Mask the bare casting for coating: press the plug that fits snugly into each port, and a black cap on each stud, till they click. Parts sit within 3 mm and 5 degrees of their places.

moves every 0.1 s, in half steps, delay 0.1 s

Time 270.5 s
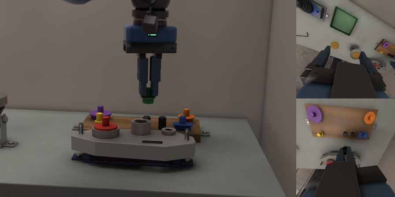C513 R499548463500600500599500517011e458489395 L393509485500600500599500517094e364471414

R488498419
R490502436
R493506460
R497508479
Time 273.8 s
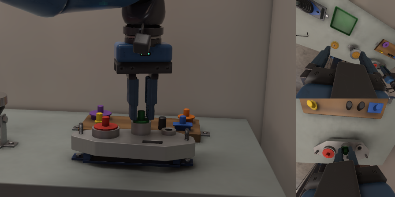C513 R497555448500600500599500517024e451491383 L393508485500600500599500517094e364471413

R499496501
R498492515
R493490531
R484492550
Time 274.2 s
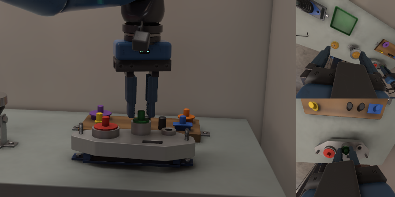C513 R496554450500600500599500517024e452491385 L393508485500600500599500517094e364472413

R473494565
R463496572
R456500573
R449504568
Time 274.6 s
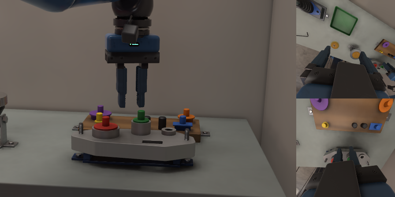C513 R490553465500600500599500517024e455490394 L393508485500600500599500517094e364472413

R443506560
R447510546
R459516532
R475518517
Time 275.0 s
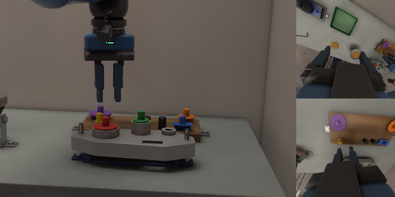C513 R478555477500600500599500517024e455488401 L393508485500600500599500517094e364472413

R490514507
hold
R499502499
hold
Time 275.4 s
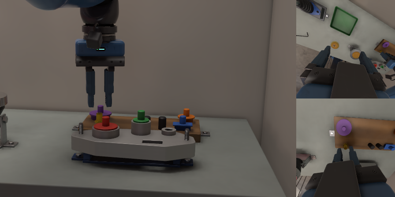C513 R476558479500600500599500517024e455488402 L393508485500600500599500517094e364472413

hold
R500514500
R500528500
R500530500
